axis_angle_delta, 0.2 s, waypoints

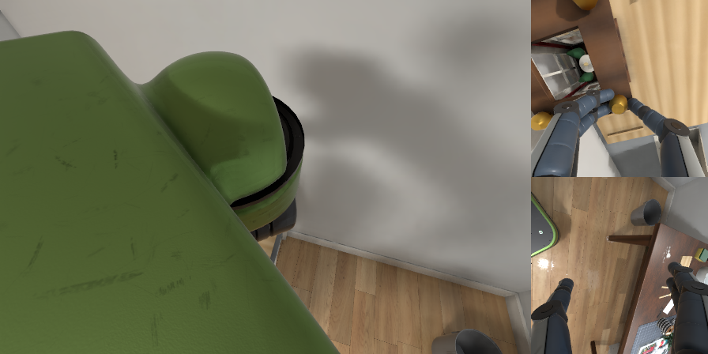R 339 -316 111, 40 -15 -90, 85 -31 43, 126, tips 0 -75 146, 12 74 147, -12 74 147. L 34 819 208, 3 2 -100, -89 -45 -3, 20, tips 0 19 145, 12 -16 147, -12 -19 147. Base. Head 68 55. Camera 59 70 998, 22 54 -82, 93 -38 0

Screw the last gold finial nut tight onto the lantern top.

right position: 0.0 0.0 0.0; rotation: 0.19 0.05 0.98 0.4; index: 0.0 0.0 0.0; middle: 0.0 0.0 0.0
left position: -0.3 -0.1 0.0; rotation: -0.01 0.00 -1.00 10.5; gripper: 0.5; thumb: 0.0 -0.1 0.0; index: 0.0 0.4 0.0; middle: 0.0 0.1 0.0
base: 0.0 0.0 0.0
head: -0.3 0.0
